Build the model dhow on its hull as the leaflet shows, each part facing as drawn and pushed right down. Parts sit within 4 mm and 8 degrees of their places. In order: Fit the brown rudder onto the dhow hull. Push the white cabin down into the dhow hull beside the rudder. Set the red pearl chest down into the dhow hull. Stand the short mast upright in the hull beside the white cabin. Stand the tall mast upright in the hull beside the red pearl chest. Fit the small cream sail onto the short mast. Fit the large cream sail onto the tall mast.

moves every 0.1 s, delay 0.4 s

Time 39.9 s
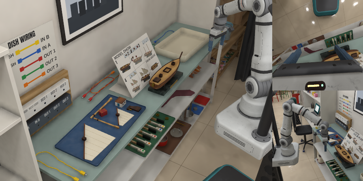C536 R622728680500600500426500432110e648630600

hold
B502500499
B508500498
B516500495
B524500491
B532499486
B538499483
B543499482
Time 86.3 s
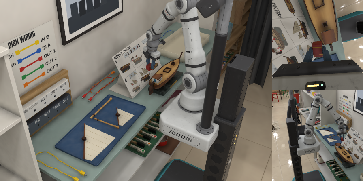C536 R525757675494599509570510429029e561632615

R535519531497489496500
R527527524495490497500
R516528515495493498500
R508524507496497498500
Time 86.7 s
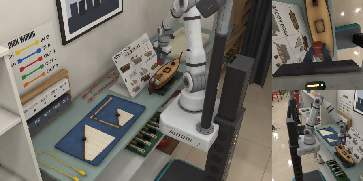C536 R543759690497600508579507439029e565634624

R503514502
hold
R500501500
hold
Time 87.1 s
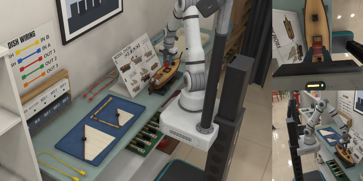C536 R551769697500600501585500447029e565641637

hold
R500501501
R500503501
R500505501
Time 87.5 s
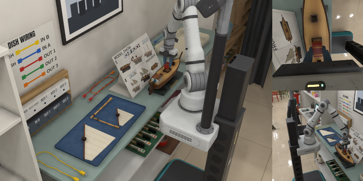C536 R551771697500600500585500447029e564641639

R500505501
R500505500
R500505500
R500505500
R500504500
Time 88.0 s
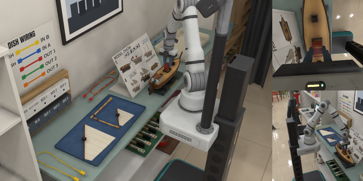C536 R551773698500600500585500447029e564642640

R500504500
R500504500
R500504500
R500504500
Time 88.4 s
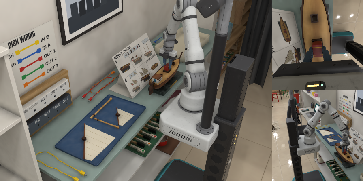C536 R551775698500600500585500447029e564643642

R500504500
R500504500
hold
hold
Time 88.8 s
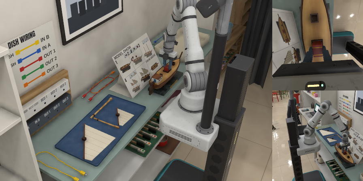C536 R551777698500600500585500447029e563644643

R500500500
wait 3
R500500500500500500510
hold
hold
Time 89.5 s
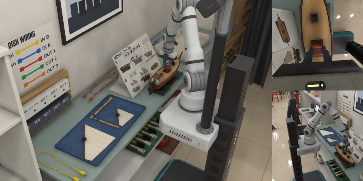C536 R551777698500600500585500447029e563644643

hold
R500498500
R499489500
R497478498
R492469492499502500500
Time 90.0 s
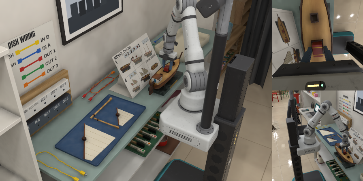C536 R551777698500600500585500447039e563644643

R485467484498506500500
R475470474496512499500
R468477467495516498485
R465484463494517498500
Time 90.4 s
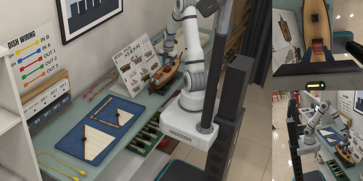C536 R550771697500600500585500447039e564641637

R463490460494517497500
R462495459494517496500
R462499459495517496500
R463503459495517495500
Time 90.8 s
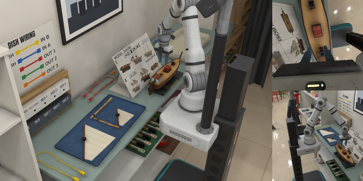C536 R539759686502600495574495433039e561635626

R463505459496516494500
R463507459496515494500
R463508459497515494500
R463509460497515493500
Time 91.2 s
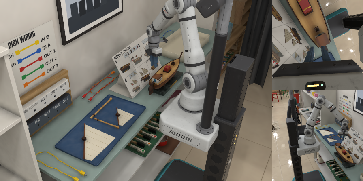C536 R523757669505599487554486417024e555635620

R464511459498515493500
R464513460498515492500
R464513460499514492500
R464514460500514491500
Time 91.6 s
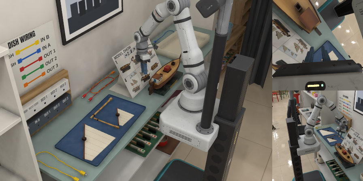C536 R507760651511598481533478408024e545636617

R465514460500514491500
R465515460501514491500
R466516460502513491500
R466517460502513490500
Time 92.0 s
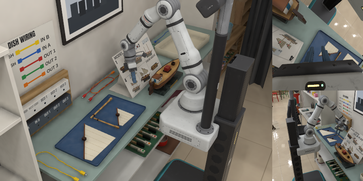C536 R492765634518595477510475404024e532641614

R467518461503513490500
R467520461504513489500
R469521461505513489500
R471524462506513489500
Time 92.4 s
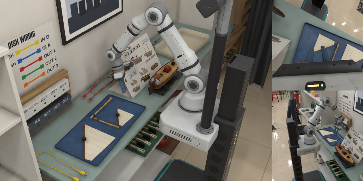C536 R477771617527593475487477403024e517649609

R474528465507513490500
R481532470506510492500
R488532477504507495500
R495528486502503497500
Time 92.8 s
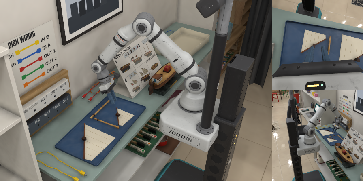C536 R464780601537589475466488407024e502661601

R500521493
R502512498
R501503500500501501500
hold
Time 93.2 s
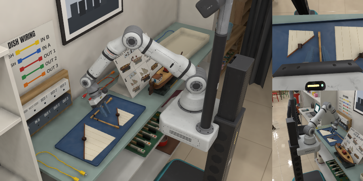C536 R456793589544587477453500412024e492674596

hold
R500505500
R501509500499500500500
R502511500
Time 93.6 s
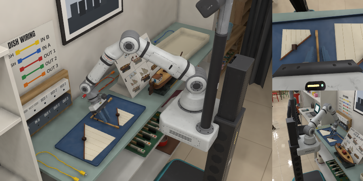C536 R457797588544587477453500412024e491676596

R502509500
R502508499
R501506499
R501504500
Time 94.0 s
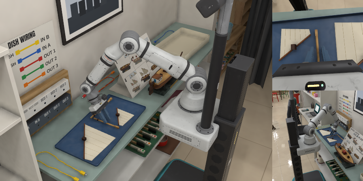C536 R457799588544586476453499412024e490678596

R500503500
hold
hold
R501499500500500500476
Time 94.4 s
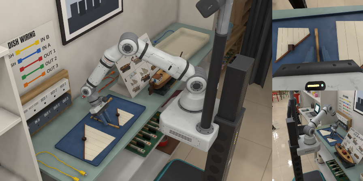C536 R457803588544586476453499412024e489679596

hold
R500500500
hold
hold
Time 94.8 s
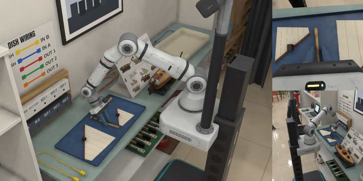C536 R457803588544586476453499412024e489680596

hold
R500499500
R500492500
R502484500
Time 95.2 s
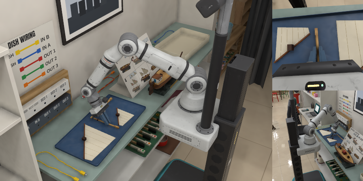C536 R457803588544586476453499412007e489680596

R506474501500498503500
R510467503499496506500
R514461507497494509500
R518460511496491512500
R521461515496490514500
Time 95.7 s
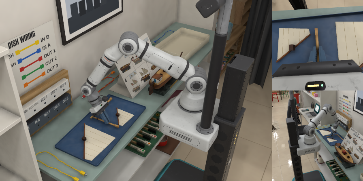C536 R458799588544587476453499412007e492674596

R523462518496489515500
R523463522496489515500
R524464524496489514500
R525466526496490514500
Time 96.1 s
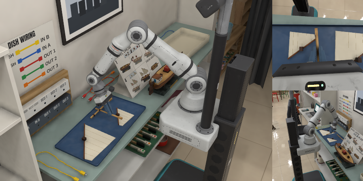C536 R463785591534591476461490408007e502660597

R526467528496490515500
R527468531497489515500
R528470532497489514500
R527473532496490513500
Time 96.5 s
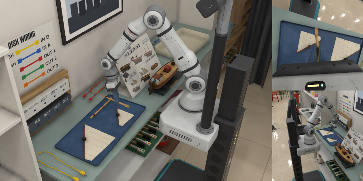C536 R474767601515595474482477404007e528640601

R526474533496490513500
R526476533497490513500
R526478533497490513500
R526480535497490513500
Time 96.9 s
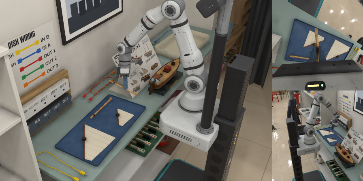C536 R486754614498595470503470405007e548632603

R526481537496490513500
R527482538496490514500
R528484538496490514500
R529487539496490514500
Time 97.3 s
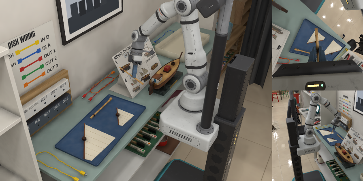C536 R497744628484592464523468408007e560629603

R529489540496489515500
R529492540496489515500
R529496539496489515500
R528500537496489514500
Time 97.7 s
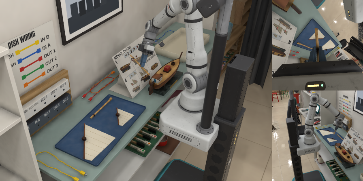C536 R509736644471585455543469415007e565630609

R527504535496489514500
R526509532496489515500
R524514529496489515500
R521520524496490515500
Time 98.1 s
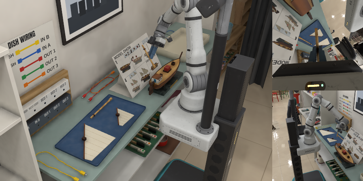C536 R522733661461574445562477425007e566634625

R519525519496490514500
R515530512497491512500
R511533506497493510500
R506530502498496506500
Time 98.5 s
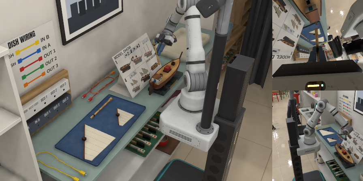C536 R533738674456561434577488437007e569644644

R503523501500498502500
R501512499
R500504499500500500500
hold
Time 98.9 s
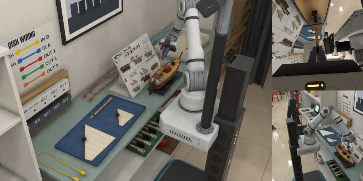C536 R539751679455550426585499447007e571656658

hold
hold
R499501499501500500500
R499502499502499501500
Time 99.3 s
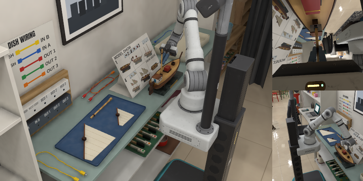C536 R539755679455550426585500448007e570658660

R499503500
R500504500
R500504500
R500504500
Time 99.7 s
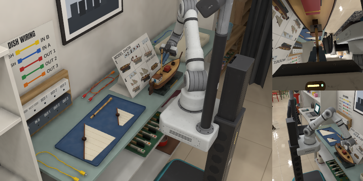C536 R539756679455550426585500448007e570657660

R500505500
R500505500
R500505500
R500505500
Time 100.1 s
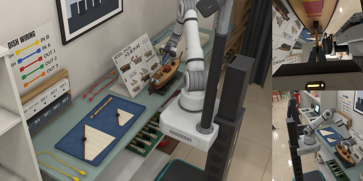C536 R539757679455550426586501449007e570658661

R500505500
R500504500
R500504500
R500505500
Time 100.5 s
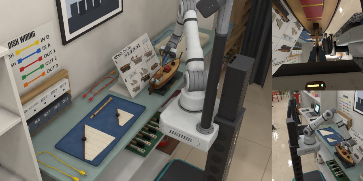C536 R539760679455550426586501449007e570660662

R500505500
R500504500
R500502500
hold
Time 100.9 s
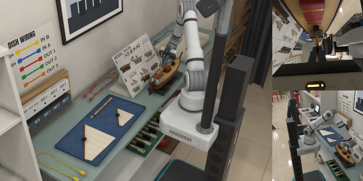C536 R539762679455550426586501449007e570661663

hold
R500501500501500500512
hold
hold
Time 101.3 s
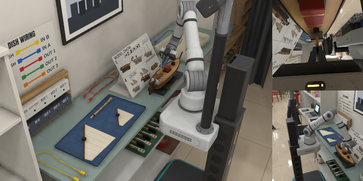C536 R539763679455550426586501449007e570661664

hold
R500500500
hold
R502497504
R507490512
R508481520501500499500
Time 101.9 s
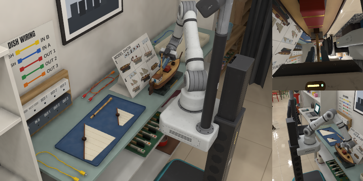C536 R539763679455551426586502449019e570661664

R505473525504500497500
R494469522509500494507
R481469513514500492500
R468474501516500491500
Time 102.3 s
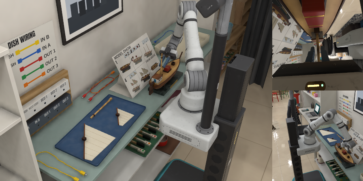C536 R541760682455551427586502449019e571661663

R460483490517500490500
R456492482517500490500
R454498476517500490500
R455504473516500491500
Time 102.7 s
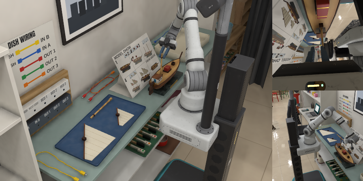C536 R536748690460566436586502449019e567651652

R456508472515500491500
R457511471514500492500
R458513470514500492500
R460515470514500492500
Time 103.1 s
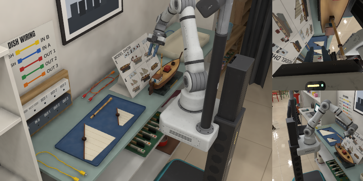C536 R517745681472584454586501449026e558641635

R460516470514500492500
R460518470514499492500
R461520470514499492500
R463521471514500493500
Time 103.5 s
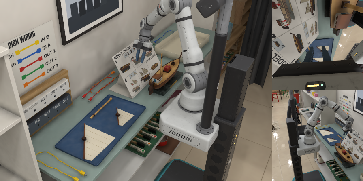C536 R499750669484595473586501450026e549637623

R464521471514500493500
R465522472513500493500
R465524473513500492500
R466527474514500492500
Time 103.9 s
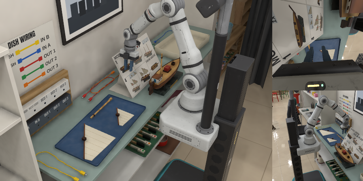C536 R482758656496600494587501451026e538639616

R466529474515500492500
R467531475515500492500
R468534478515500491500
R473537483514500492500
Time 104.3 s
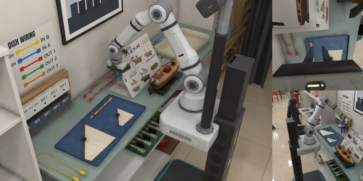C536 R467768644507599514587500451026e521646609

R479539488512500494500
R488535494508500496500
R495529500
R500519503501500500500
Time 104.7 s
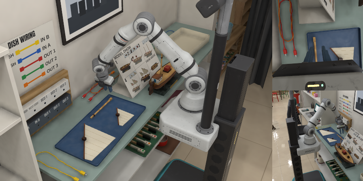C536 R453782634520591535587500451026e501663601

hold
R501501500
hold
hold
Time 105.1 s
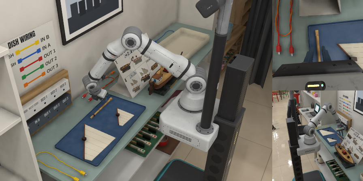C536 R448796633525586544587500451026e492674599

R502504500
R503508501499500500500
R503510502
R501509502
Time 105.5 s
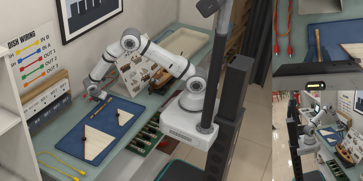C536 R448797633524586544587500451026e492674599

R501507501
R501505501
R501504501
R500503500
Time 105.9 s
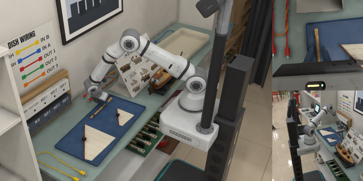C536 R449801633525587543587500451026e491676599

R500502500
hold
hold
R500499500500500500474
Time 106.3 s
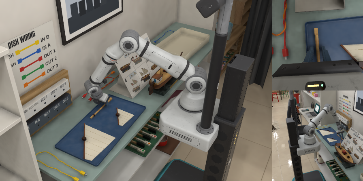C536 R449803634525587543587500451026e490677600

hold
hold
hold
hold
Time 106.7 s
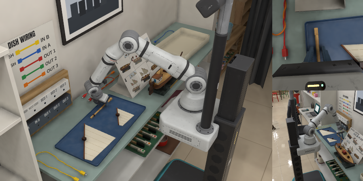C536 R449803634525587543587500451023e490678600

hold
R500499500
R501492500
R502482500
R505471500499501502500
R509463502499503504500
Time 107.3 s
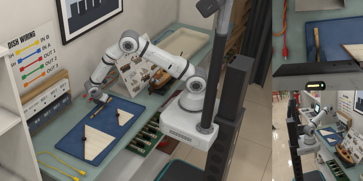C536 R449803634525587543587500451009e490678600

R516456504498506507500
R521452505497508510500
R525452508497509512500
R527453510497510513500
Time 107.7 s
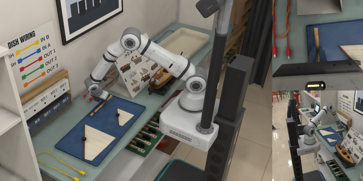C536 R451794634523588542587501450009e496668600

R528455512496511513500
R529456513496511514500
R530458515496511514500
R531459516496511513500
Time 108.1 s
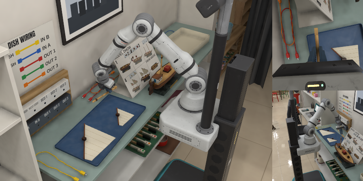C536 R458777636515591538581511442009e510654601

R532461518496510513500
R533462521497510513500
R534463523497510513500
R535465524497511513500
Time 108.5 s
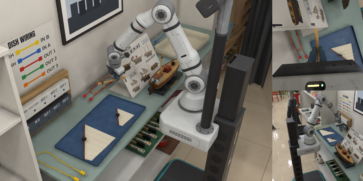C536 R472756643499595530565524428009e540635602

R536468525497511513500
R536470527497510513500
R537473529497510513500
R538475530496511513500
